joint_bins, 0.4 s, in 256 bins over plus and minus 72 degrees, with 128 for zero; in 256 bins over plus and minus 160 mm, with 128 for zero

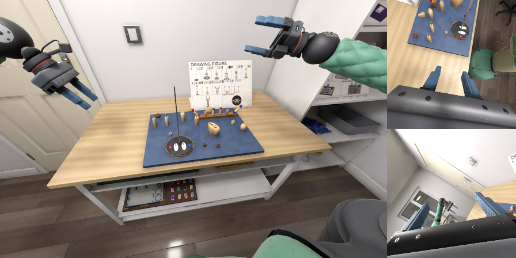R joints 75 95 -58 127 1 24 -30, 604 -377 433, 55 83 13, 64 -31 -71, 110. L joints 102 61 -84 118 -58 78 -40, 635 196 263, -7 -50 -86, -99 14 0, 49. Torso joints 457. Camera 139 -26 486, 73 -22 -65, -29 -96 0

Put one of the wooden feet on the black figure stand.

131 123 127 127 99 158 123 255 128 128 128 128 128 128 128 114 127
